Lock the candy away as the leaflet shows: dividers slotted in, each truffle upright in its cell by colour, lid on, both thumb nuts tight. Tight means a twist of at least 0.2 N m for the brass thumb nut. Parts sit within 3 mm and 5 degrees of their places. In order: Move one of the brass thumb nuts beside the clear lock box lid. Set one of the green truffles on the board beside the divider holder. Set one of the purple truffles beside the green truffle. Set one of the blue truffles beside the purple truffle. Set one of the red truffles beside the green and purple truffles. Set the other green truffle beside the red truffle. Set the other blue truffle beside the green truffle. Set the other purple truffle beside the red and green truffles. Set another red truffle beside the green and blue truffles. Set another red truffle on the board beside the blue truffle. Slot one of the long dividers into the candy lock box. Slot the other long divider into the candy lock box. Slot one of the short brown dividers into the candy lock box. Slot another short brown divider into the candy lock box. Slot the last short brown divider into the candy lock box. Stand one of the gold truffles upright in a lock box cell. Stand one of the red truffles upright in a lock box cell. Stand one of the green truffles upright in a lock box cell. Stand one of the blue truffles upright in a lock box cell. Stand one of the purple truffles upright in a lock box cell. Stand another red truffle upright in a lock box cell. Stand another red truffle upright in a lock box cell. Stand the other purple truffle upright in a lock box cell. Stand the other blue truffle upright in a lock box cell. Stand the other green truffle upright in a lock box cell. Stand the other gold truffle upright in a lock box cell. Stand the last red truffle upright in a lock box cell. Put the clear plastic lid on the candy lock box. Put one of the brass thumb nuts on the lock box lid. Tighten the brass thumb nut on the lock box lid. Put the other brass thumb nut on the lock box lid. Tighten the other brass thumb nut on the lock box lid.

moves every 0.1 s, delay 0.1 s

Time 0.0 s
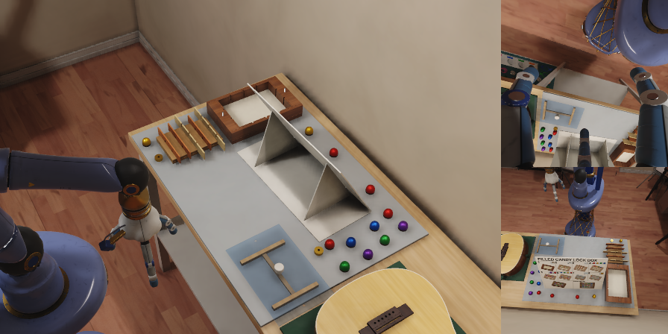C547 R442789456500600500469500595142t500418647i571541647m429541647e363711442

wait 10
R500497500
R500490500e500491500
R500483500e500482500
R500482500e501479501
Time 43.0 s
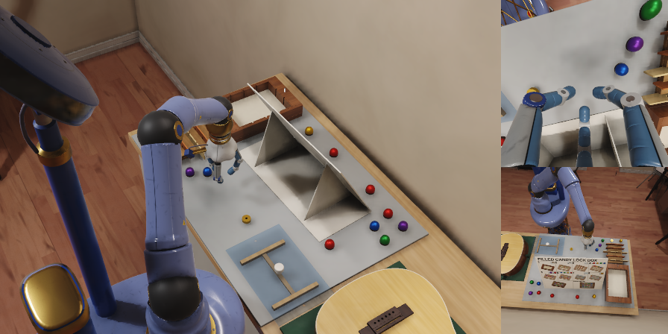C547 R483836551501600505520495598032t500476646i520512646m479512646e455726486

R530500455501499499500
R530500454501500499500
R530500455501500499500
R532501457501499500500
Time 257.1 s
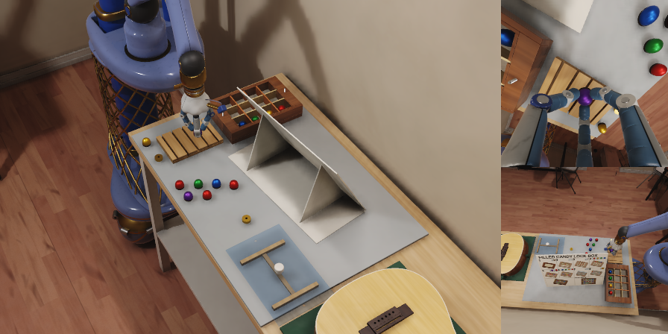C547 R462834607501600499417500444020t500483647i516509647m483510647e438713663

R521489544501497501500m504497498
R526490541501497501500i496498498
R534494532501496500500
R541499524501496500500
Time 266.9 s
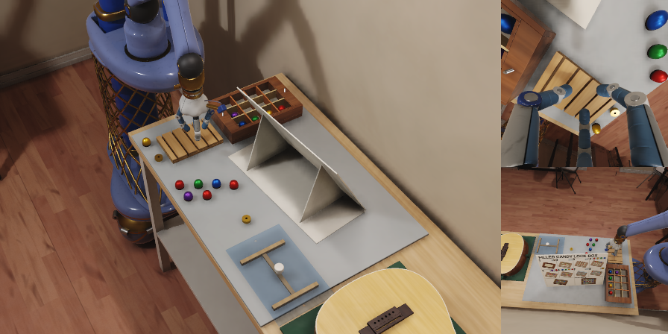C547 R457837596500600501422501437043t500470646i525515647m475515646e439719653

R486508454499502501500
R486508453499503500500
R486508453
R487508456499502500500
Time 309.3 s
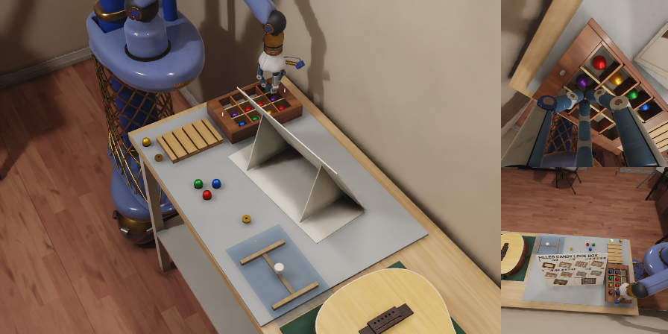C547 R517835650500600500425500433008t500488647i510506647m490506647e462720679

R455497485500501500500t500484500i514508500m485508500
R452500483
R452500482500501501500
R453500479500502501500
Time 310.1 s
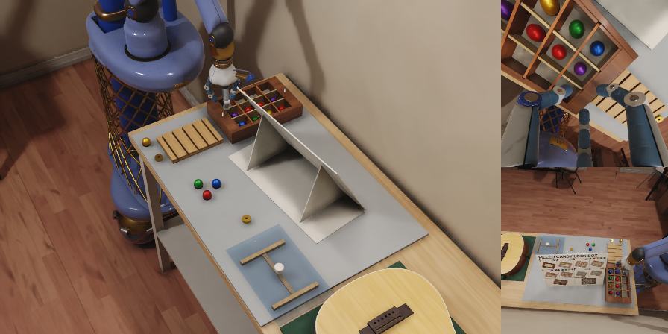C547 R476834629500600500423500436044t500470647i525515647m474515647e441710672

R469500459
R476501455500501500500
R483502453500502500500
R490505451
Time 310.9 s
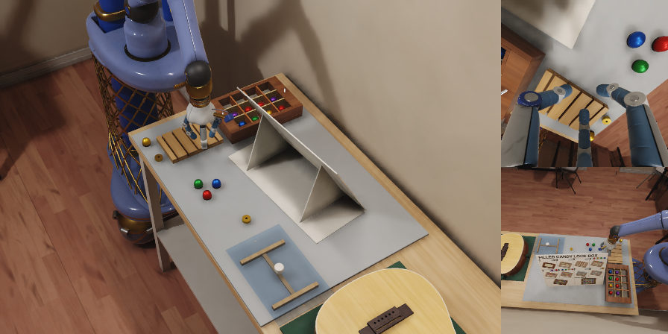C547 R466837590500600501421500439044t500470647i525515647m474515647e443722651

R516510453
R516510456
R515509461498501499500
R512506471
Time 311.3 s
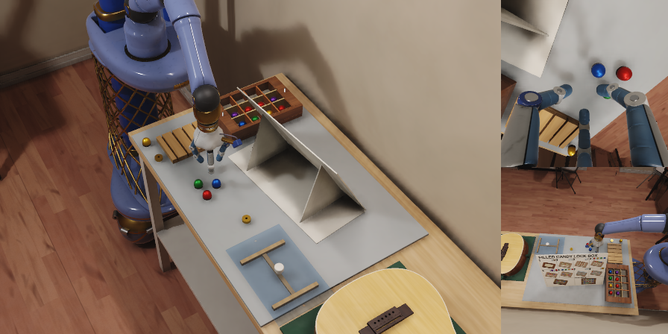C547 R472842570500600501420500440044t500470647i525515647m474515647e448737638

R508504481
R505502491499500500500
hold
hold
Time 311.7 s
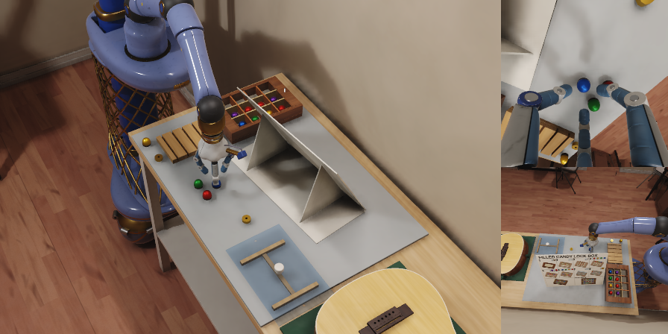C547 R475843562500600500419500441044t500470647i525515647m474515647e450746632

hold
hold
R500510500t500503500i497498500m503499500
R500520500t500505500i495497500m505498500
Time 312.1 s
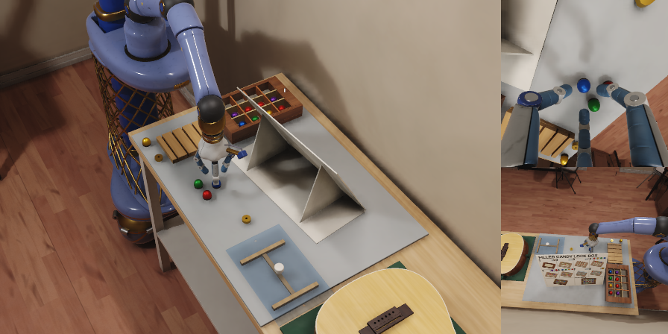C547 R475844562500600499419500441044t500470647i525515647m474515647e450745632

R501520500t500505500
R501515501t500505500i495497500m505497500
R500508500t500505500i495497500m505497500
Rt500505500i495497500
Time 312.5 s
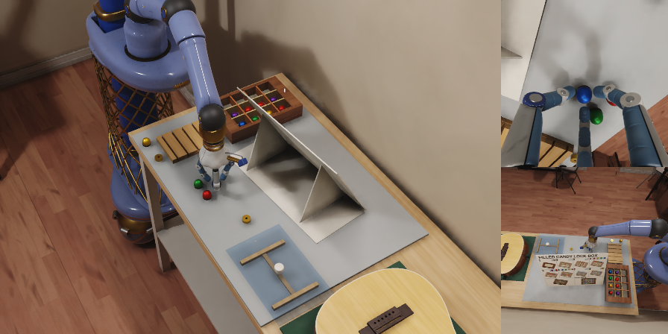C547 R475852563500600500419500441030t500477647i519511647m480512647e451750630

Rt500505500i495497500m505497500
R500499501501500500500t500505500i495497500m505497500
Rt500503500i499499499m505497500
R500500500t500502499i497498498m502499499
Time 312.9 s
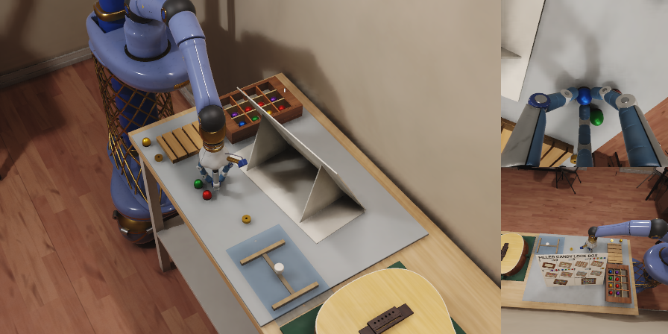C547 R475852563500600500419500441022t500481647i516509648m483510647e451750630

Rt500505498i492495496m506496497
Rt500508496i489493494m509495494
Ri489494495m509495495
Ri491495496
R500497500t500506497m507496496
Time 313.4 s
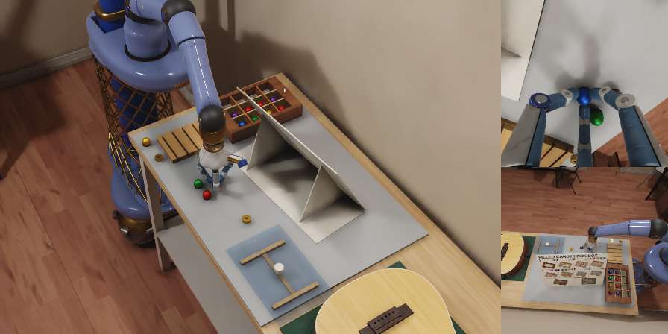C547 R475852563500600500419500441020t500482646i515509647m485509646e451750630

R499486501t500505498i493496497m506496497
R497475506t500504498i494496497m505497498
R491475522500497500500t500504499i495497498m504497499
R484480538500495500500e487457525
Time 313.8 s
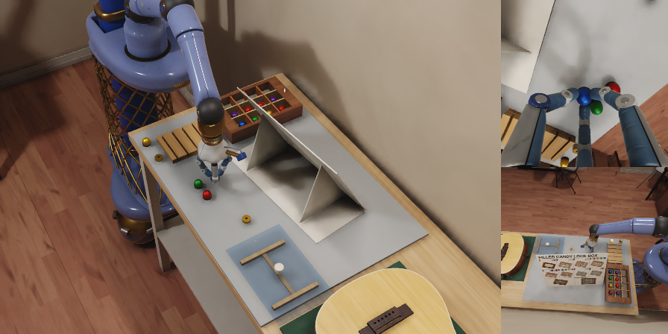C547 R474845565500600500420500440020t500481646i515509647m484509646e450746632

R480485546500494500500t500504499
R479488548501495500500m505498498
R480490548501495501500
R481491548501494501500
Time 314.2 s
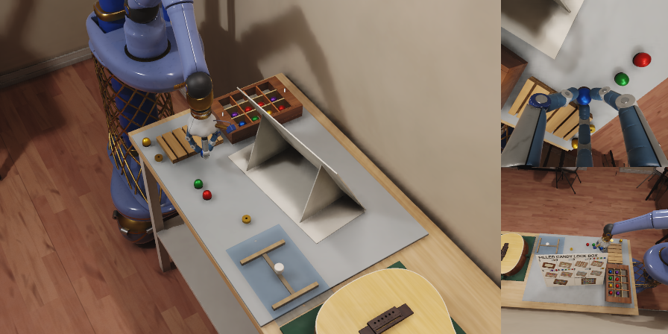C547 R464838587500600499426500433021t500481647i515509647m484509647e442724648

R484491550501494500500
R490492551501493500500
R499493551501493501500
R509493550501493501500
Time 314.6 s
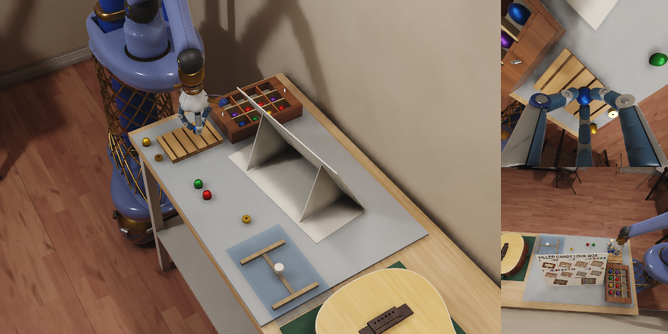C547 R460835607501600499432500427021t500481647i515509647m484509647e437715659

R519495547502493501500i496496498
R527496544502493501500
R535498539501493500500m504497498
R539499535500494500500
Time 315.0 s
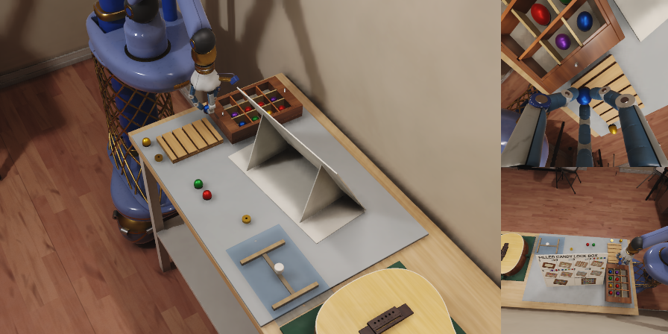C547 R469833627500600500440500420021t500481647i516509647m484510647e436709671

R541499532501494500500
R543500531501494500500
R543500530500494500500
R542500530500494499500
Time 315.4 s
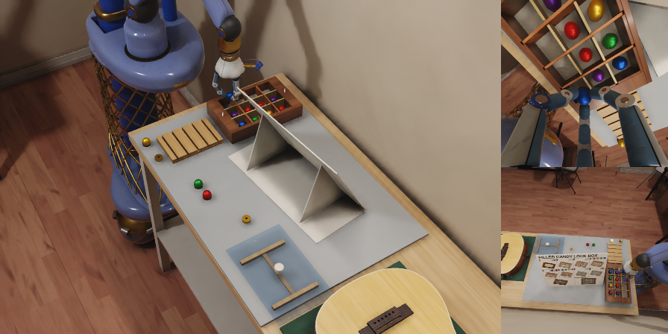C547 R487833641499600500448499415021t500481647i516509647m484509647e442710676

R542500531501495499500
R542500530501495499500
R539503528500495499500
R534507525500495499500
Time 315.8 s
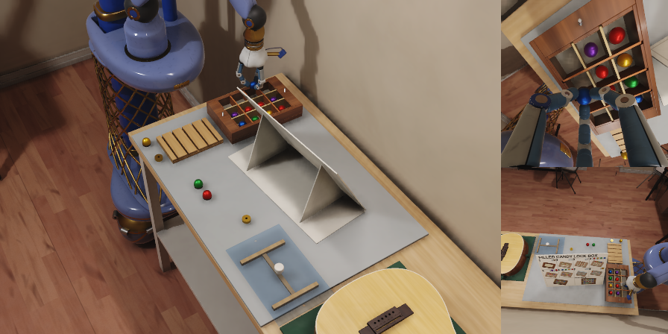C547 R508833657500600500456500410021t500481647i516509647m484509647e453714680

R524510517
R512511508500498499500
R504507503
R501502501
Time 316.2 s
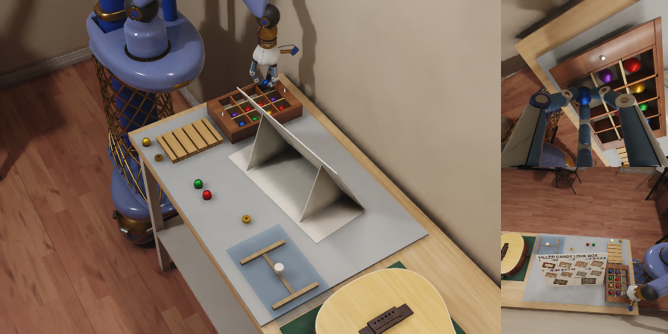C547 R515837662500600500459500409021t500481647i516509647m484509647e459717681

hold
Rt500504498i495498498
hold
hold
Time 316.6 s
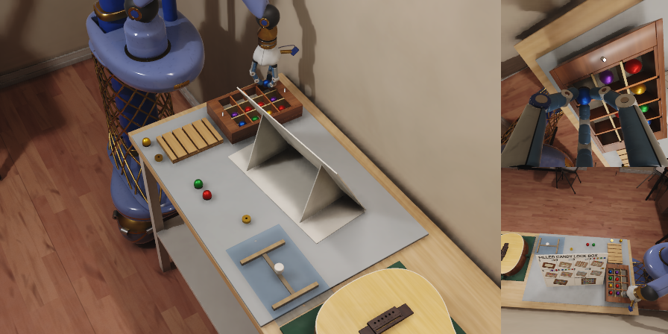C547 R515837662500600500459500409021t500481647i515509647m484509647e459717681

R499504499
R498509499
R498509499
R498507499
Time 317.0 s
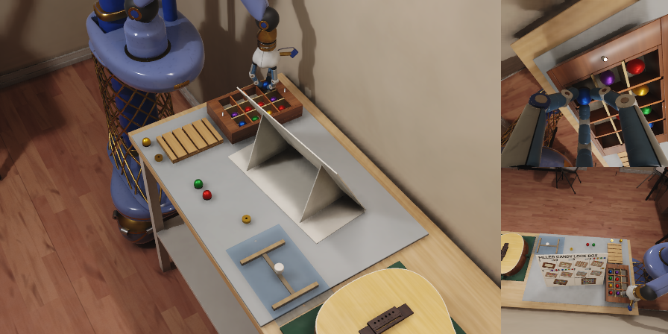C547 R514840661500600500459500409021t500481647i515509647m484509647e460718680

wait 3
Rt500502499i498498499m502498499
Rt500501500i499500500m501500500
Rt500499500i501501500m499501500
Rt500498500i502501500m498501500
Rt500497500i502501500m498501500
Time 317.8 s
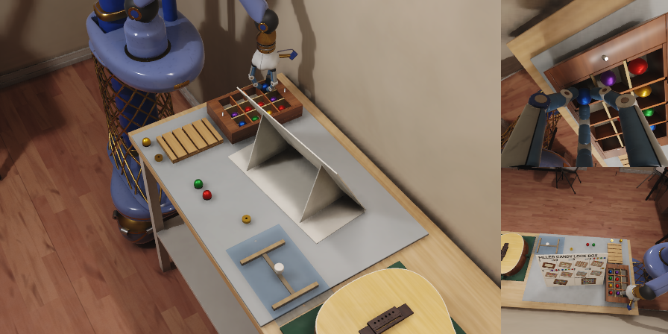C547 R514841661500600500459500409022t500480647i516510647m483510647e461719680

Rt500497500i503501500m497501500
Rt500497500i504502500m497502500
hold
hold
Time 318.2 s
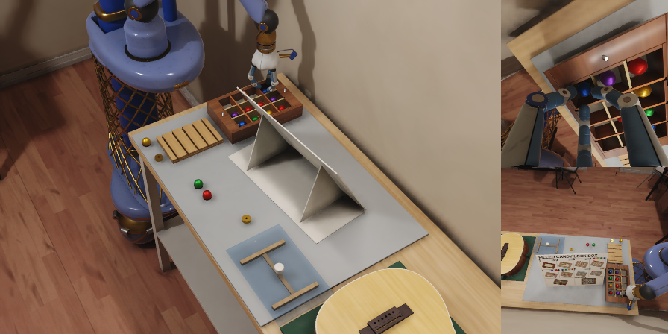C547 R514841661500600500459500409030t500477647i519511647m480511647e461719680

hold
hold
hold
R500497500
R500491500
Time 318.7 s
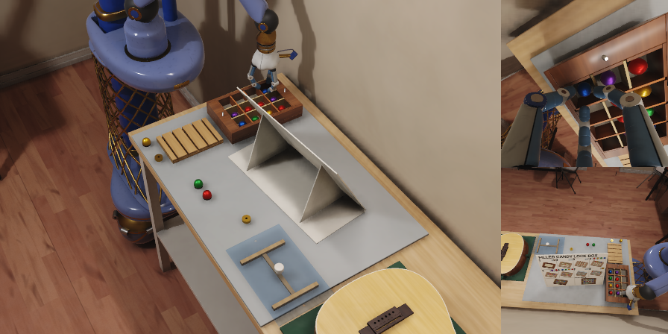C547 R514841661500600500459500409032t500476647i521512647m479512647e461719680

R500488500
R500489500
R500493500
hold
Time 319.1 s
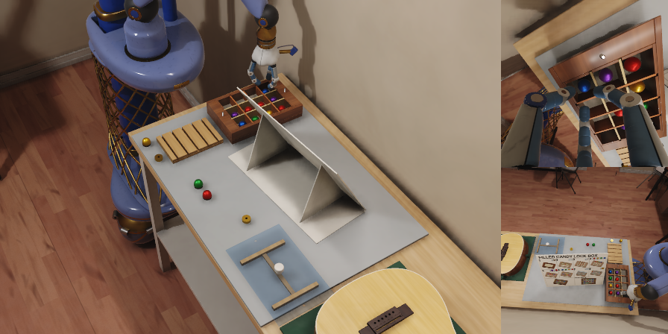C547 R514836661501600500459500409032t500476647i521512647m479512647e458717681

hold
hold
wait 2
R500501500500504500500t500506500i494497500m505497500
R500503500500508501500
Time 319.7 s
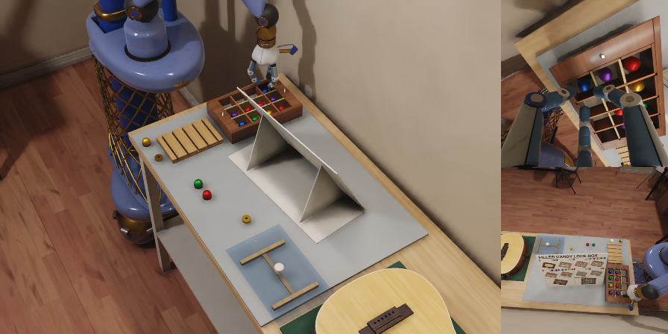C547 R514837661500600500457500410031t500477647i520512647m480512647e458717681

R500504500500509501500i494496499m505497499
R500504500500510500500t500506499i494496499m506497499
R499504500500511500500t500506500i495496500m505497500
R499504500500511500500i495497500
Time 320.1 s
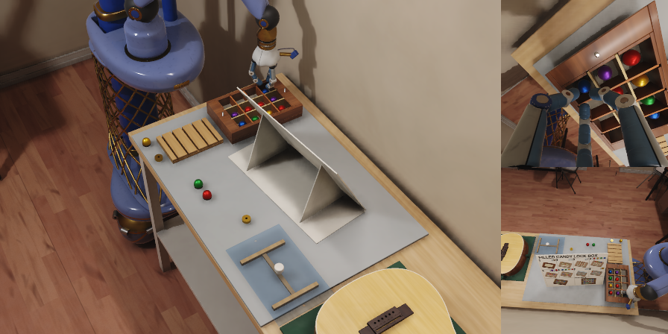C547 R514838661500600500445500416017t500484647i514508647m486508647e459718682

R500504500500510500500t500505500i496498500m504497500
R500504500500510500500t500502499i496498498m503498498
R500504500500511500500t500506497i492496496m508496496
R500504500500511500500t500501499i498499499m502499499
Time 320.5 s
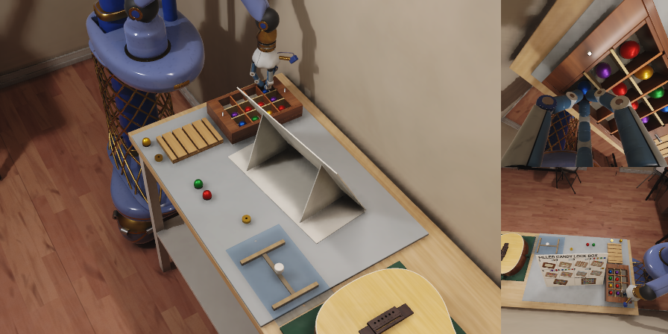C547 R514840661499600500431500428004t500490646i508505646m491505645e461719683

R500504500500510500500t500504499i495497498m505497498
R500504500500510500500t500506498i492495496m508495496
R499503500500509500500t500508496i490494494m510494494
R499502500500506500500t500498502i503502502m498501502
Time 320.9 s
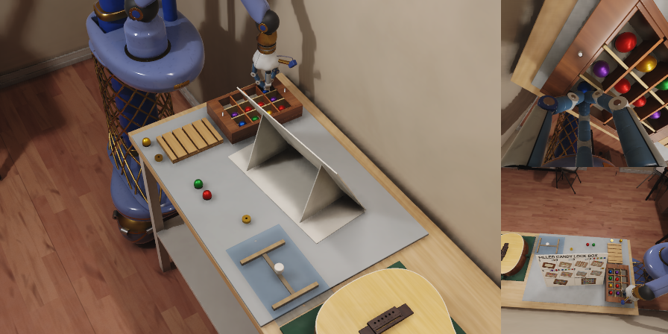C547 R514842661499600500421500439000t500492645i506503645m493503645e463720683

R500501500500503500500t500498501m498502502
hold
Ri501501500
hold
R499500500
R499502500
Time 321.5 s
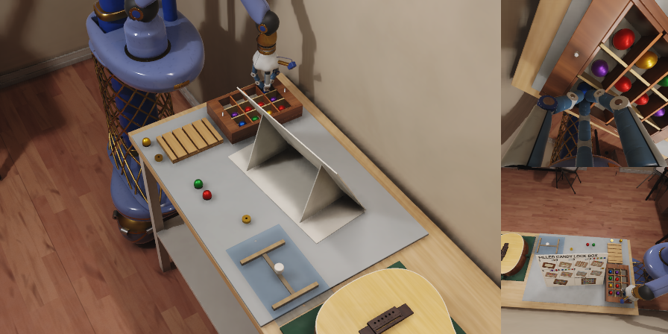C547 R514843661499600500419500441004t500490646i508505646m492505646e463720684

R500504500
R500504500
R500502500
hold
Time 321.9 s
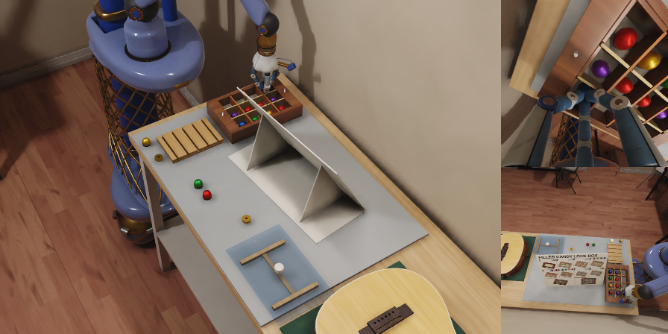C547 R514844661499600500419500441004t500490646i509505646m492505646e464720683

hold
R500501500
hold
Rt500500501
Ri500500501
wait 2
R500500501t500499500
R501500501i499499500
R502501502i499499499
hold
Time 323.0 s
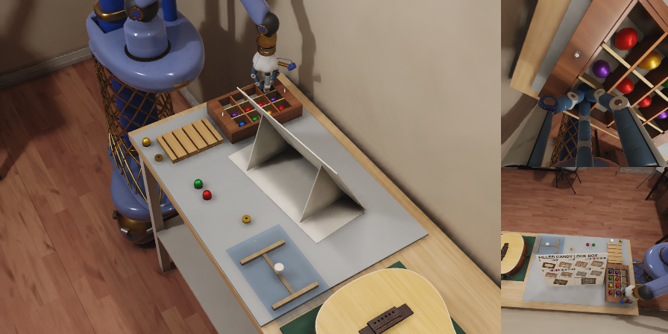C547 R514844662499600500419500441004t500490647i509505647m492505647e464720683

R501500501
R501499500
R500491500
R500482500
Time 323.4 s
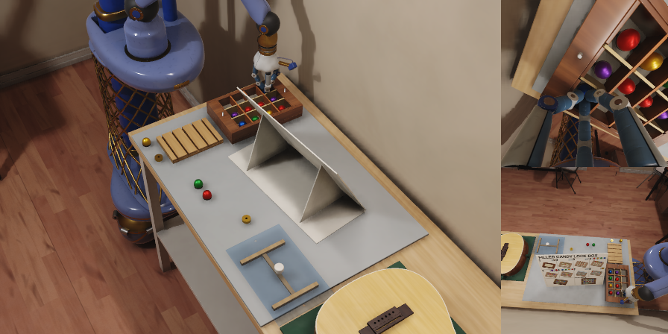C547 R514843662499600500419499441004t500490647i509505647m492505647e464721684

R499481500
R500486500
R500492500
hold
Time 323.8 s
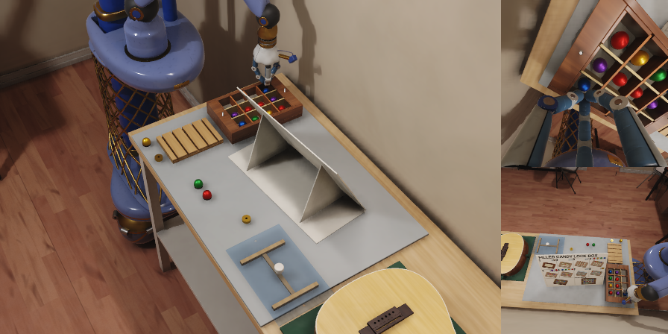C547 R514836662500600500419500441004t500490647i508505647m492505647e460717685

hold
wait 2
R492492494t500495500i505503500m495503500
R483485487t500489500i510506500m490505500
R471487479500501500500t500484500i514508500m486508500
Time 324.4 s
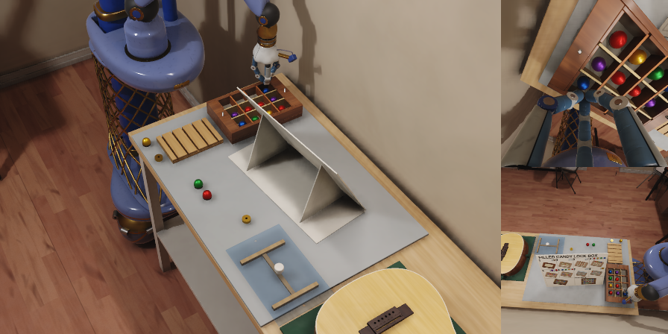C547 R513835661499600500419500441005t500489647i509505646m491505647e458716685

R462494473t500484500i514508500m486508500
R459498470500501500500
R459499470t500495500
R459500469500501501500
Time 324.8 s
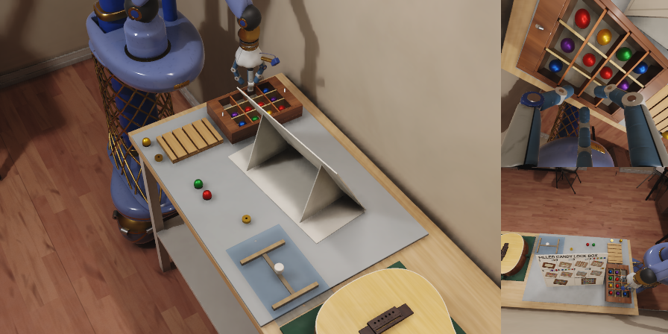C547 R498831650500600500418500442039t500471647i523513646m477514646e449711682

R459500468500501501500
R461501466500501500500
R464502463
R469504460500501501500
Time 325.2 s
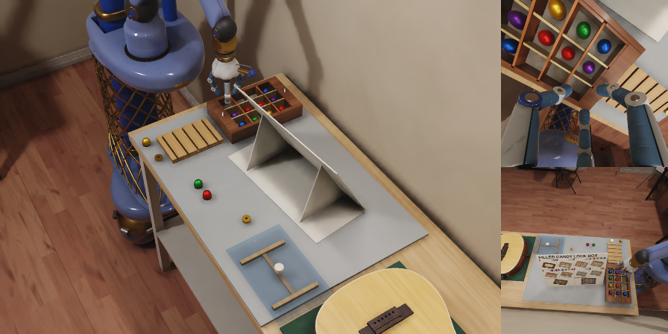C547 R478831633501600501417501444044t500470647i526515646m474515646e441710675

R473505458499502501500
R477505454
R481506452499501500500
R487508451e502516467
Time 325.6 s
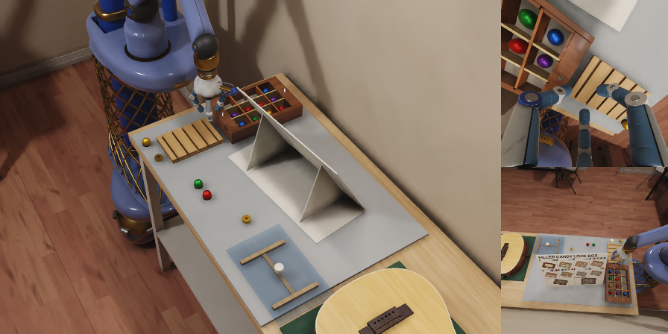C547 R468833616500600500416500445044t500470647i526515646m474515646e441712667

R492509451500501500500
R494509450
R496509449499501500500
R497509450
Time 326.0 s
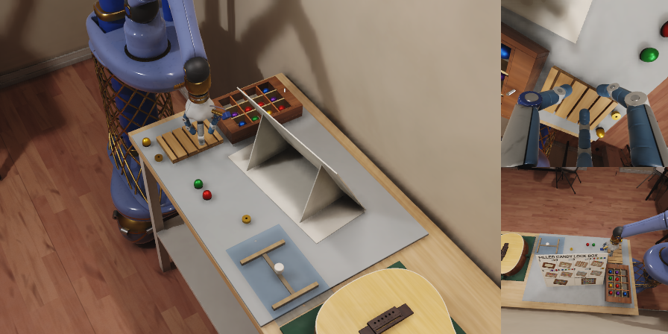C547 R464837594500600501416501446044t500470647i526515646m474515646e443721652

R497509450498501500500
R497509452
R497508458499501499500
R498506469499501499500
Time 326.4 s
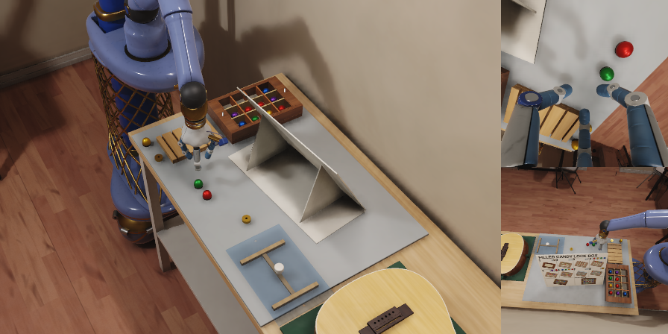C547 R462842572499600501415500447044t500470647i526515646m474515646e444734638

R499504480
R501501490
hold
hold
